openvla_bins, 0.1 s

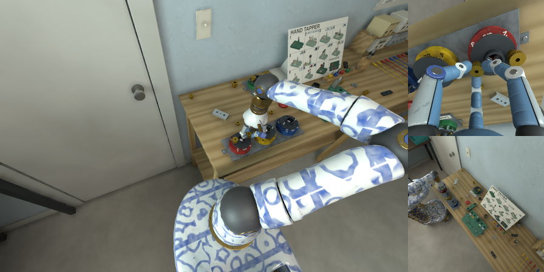R 194 -10 734, 1 57 82, -90 -35 25, 18, tips 0 -16 146, 15 10 147, -14 9 147. Base. Head -22 55. Camera 676, 0 -57 -82

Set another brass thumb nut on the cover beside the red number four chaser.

127 128 128 130 154 165 5 128 128 128 128 128 128 128 128 128 128 128 128 128 128
